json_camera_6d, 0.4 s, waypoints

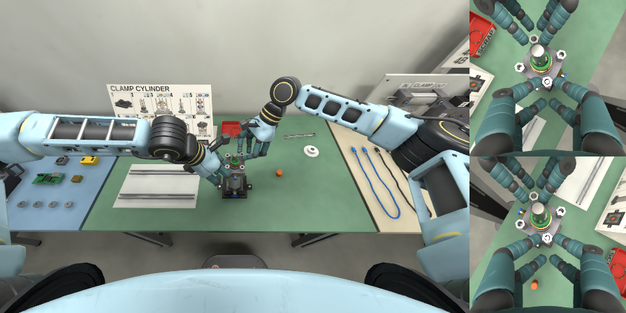R 40 -11 535, -40 69 61, -47 -72 51, 16, tips 18 -17 130, 19 16 130, -19 10 129, -19 -10 129. L -40 44 497, 40 35 85, 46 72 -52, 15, tips 19 15 130, 19 -16 131, -19 -9 128, -19 9 128. Base. Head 0 54. Camera 621, 0 -58 -81
{"right": {"position": [0.040, -0.011, 0.535], "rotation": [-0.788, 0.082, -0.610, -0.470, -0.719, 0.511], "gripper": 0.016, "thumb": [0.018, -0.017, 0.130], "index": [0.019, 0.016, 0.130], "middle": [-0.019, 0.010, 0.129], "ring": [-0.019, -0.010, 0.129]}, "left": {"position": [-0.040, 0.044, 0.497], "rotation": [0.792, -0.598, -0.121, 0.464, 0.718, -0.518], "gripper": 0.015, "thumb": [0.019, 0.015, 0.130], "index": [0.019, -0.016, 0.131], "middle": [-0.019, -0.009, 0.128], "ring": [-0.019, 0.009, 0.128]}, "base": [0.000, 0.000, 0.000], "head": [0.000, 0.948]}

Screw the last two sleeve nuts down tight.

{"right": {"position": [0.027, -0.020, 0.540], "rotation": [-0.210, 0.441, -0.872, -0.971, -0.196, 0.135], "gripper": 0.016, "thumb": [0.018, -0.016, 0.131], "index": [0.019, 0.014, 0.131], "middle": [-0.019, 0.014, 0.131], "ring": [-0.019, -0.013, 0.131]}, "left": {"position": [-0.027, 0.050, 0.491], "rotation": [0.214, -0.968, 0.133, 0.970, 0.195, -0.145], "gripper": 0.014, "thumb": [0.019, 0.014, 0.131], "index": [0.019, -0.013, 0.131], "middle": [-0.019, -0.011, 0.131], "ring": [-0.019, 0.011, 0.131]}, "base": [0.000, 0.000, 0.000], "head": [0.000, 0.947]}
